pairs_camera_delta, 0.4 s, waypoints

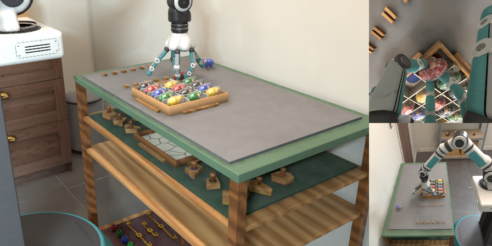R -16 -173 1627, 0 93 38, 44 34 -83, 31, tips 0 -24 147, 108 -35 134, 14 19 147, -14 18 147, -104 -34 136. Base. Camera 522, 0 -92 -38

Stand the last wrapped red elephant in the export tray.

position x=+2 y=+1 z=-2 rotation rx=+0.1 ry=+0.0 rz=-0.1 grip=-14 thumb thumb_x=+0 thumb_y=+3 thumb_z=-1 index index_x=+0 index_y=+0 index_z=+0 middle middle_x=+0 middle_y=-3 middle_z=-1 ring ring_x=+0 ring_y=-3 ring_z=-1 little little_x=+0 little_y=+0 little_z=+0 | base forward=+0 left=+0 turn_left=+0.0
